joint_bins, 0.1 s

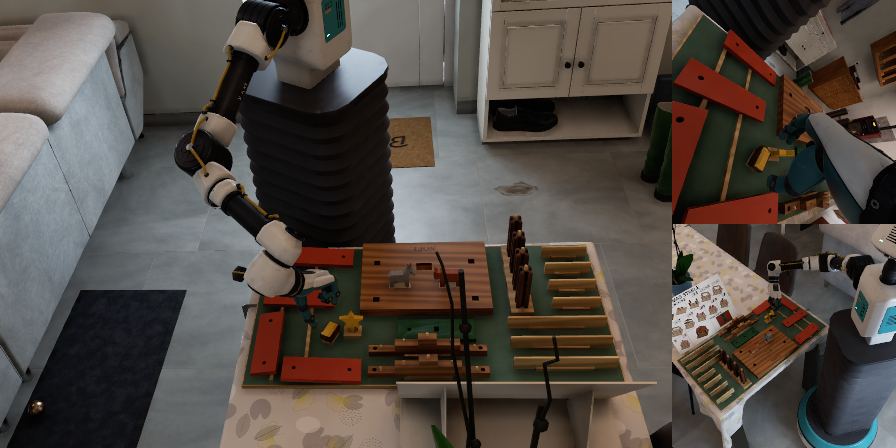R joints 1 59 75 99 -84 -120, 340 -500 108, 28 3 -96, -11 99 0, 57, tips 15 11 124, 24 83 125, 6 83 125, -10 40 66, -22 39 59. Torso joints 440. Base. Camera 1034 -1261 1254, -48 58 -66, 82 57 -9

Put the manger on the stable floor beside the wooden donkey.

129 124 125 125 129 126 151 128 128 128 128 128 128 128 128 128 128 128 128 128 128 128 128 128 128 128
